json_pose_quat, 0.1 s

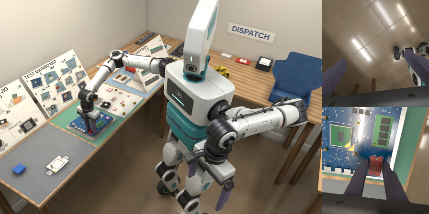R 481 -358 37, 0 0 -100, -48 88 0, 32. L 362 447 415, 0 0 -100, 0 -100 0, 128. Base. Camera 767 748 1146, -44 -63 -64, -84 54 5
{"right": {"position": [0.481, -0.358, 0.037], "rotation": [0.000, 0.248, -0.969, -0.002], "gripper": 0.032}, "left": {"position": [0.362, 0.447, 0.415], "rotation": [0.000, 1.000, 0.001, 0.001], "gripper": 0.128}, "base": [0.000, 0.000, 0.000]}

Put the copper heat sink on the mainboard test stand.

{"right": {"position": [0.481, -0.358, 0.040], "gripper": 0.040}}
